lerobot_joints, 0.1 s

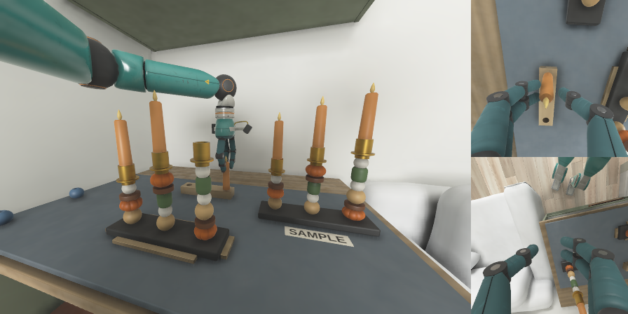R joints 127 57 -78 110 -63 91 150, 391 -70 294, 1 -1 -100, -36 93 -1, 34, tips 0 -26 146, 12 25 147, -12 25 147. L joints 72 86 -55 90 -86 86 -128, 491 443 120, 1 0 -100, -86 -51 -1, 26, tips 0 22 145, 12 -22 146, -12 -21 147. Torso joints 448. Base. Head 46 11. Camera 170 67 244, 68 70 -19, 72 -70 0
{"right_j1.pos": 126.9, "right_j2.pos": 56.6, "right_j3.pos": -78.1, "right_j4.pos": 110.0, "right_j5.pos": -63.0, "right_j6.pos": 91.2, "right_j7.pos": 150.2, "right_grip.pos": 27, "right_thumb_x.pos": 0.0, "right_thumb_y.pos": -26.2, "right_thumb_z.pos": 145.8, "right_index_x.pos": 11.5, "right_index_y.pos": 25.0, "right_index_z.pos": 146.8, "right_middle_x.pos": -11.5, "right_middle_y.pos": 25.1, "right_middle_z.pos": 146.5, "left_j1.pos": 72.0, "left_j2.pos": 86.4, "left_j3.pos": -54.8, "left_j4.pos": 90.2, "left_j5.pos": -86.3, "left_j6.pos": 86.4, "left_j7.pos": -127.6, "left_grip.pos": 21, "left_thumb_x.pos": 0.0, "left_thumb_y.pos": 22.1, "left_thumb_z.pos": 145.2, "left_index_x.pos": 11.5, "left_index_y.pos": -21.5, "left_index_z.pos": 146.3, "left_middle_x.pos": -11.5, "left_middle_y.pos": -21.2, "left_middle_z.pos": 146.8, "t1.pos": 447.8, "forward.pos": 0.0, "left.pos": 0.0, "turn_left.pos": 0.0, "pan.pos": 45.8, "tilt.pos": 11.1}

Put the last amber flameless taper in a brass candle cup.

{"right_j1.pos": 127.0, "right_j2.pos": 56.6, "right_j3.pos": -78.1, "right_j4.pos": 110.0, "right_j5.pos": -63.0, "right_j6.pos": 91.3, "right_j7.pos": 150.2, "right_grip.pos": 27, "right_thumb_x.pos": 0.0, "right_thumb_y.pos": -25.6, "right_thumb_z.pos": 145.4, "right_index_x.pos": 11.5, "right_index_y.pos": 24.9, "right_index_z.pos": 146.8, "right_middle_x.pos": -11.5, "right_middle_y.pos": 25.3, "right_middle_z.pos": 146.5, "left_j1.pos": 70.1, "left_j2.pos": 85.6, "left_j3.pos": -55.4, "left_j4.pos": 90.2, "left_j5.pos": -87.3, "left_j6.pos": 84.0, "left_j7.pos": -127.6, "left_grip.pos": 21, "left_thumb_x.pos": 0.0, "left_thumb_y.pos": 21.7, "left_thumb_z.pos": 144.9, "left_index_x.pos": 11.5, "left_index_y.pos": -20.8, "left_index_z.pos": 146.2, "left_middle_x.pos": -11.5, "left_middle_y.pos": -21.0, "left_middle_z.pos": 146.8, "t1.pos": 447.8, "forward.pos": 0.0, "left.pos": 0.0, "turn_left.pos": 0.0, "pan.pos": 45.8, "tilt.pos": 11.1}
